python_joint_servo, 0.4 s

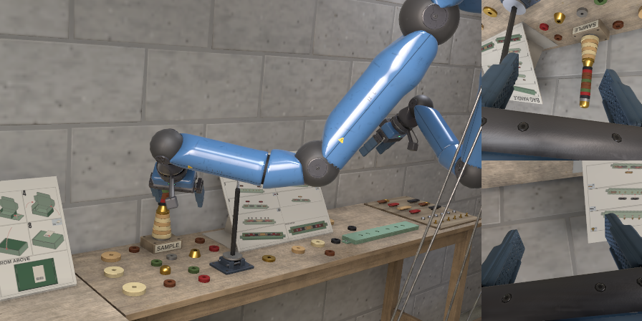R joints 29 2 120 19 -84 -25, 520 -387 302, 67 1 -74, 0 100 1, 94. L joints 39 25 73 46 -96 -86, 569 401 236, 44 -56 -70, 79 61 1, 94. Torso joints 792. Base. Camera -486 1297 622, 68 -71 -20, -71 -70 8
right.servo_j([0.512, 0.027, 2.099, 0.337, -1.466, -0.433])
right.gripper.move(0.094)
left.servo_j([0.682, 0.433, 1.268, 0.808, -1.679, -1.500])
left.gripper.move(0.094)
torso.move(0.792)
base.move(0.000, 0.000, 0.000)

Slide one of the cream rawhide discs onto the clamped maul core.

right.servo_j([0.534, 0.029, 2.090, 0.355, -1.466, -0.450])
left.servo_j([0.673, 0.418, 1.307, 0.805, -1.687, -1.479])
base.move(0.024, 0.083, 0.000)
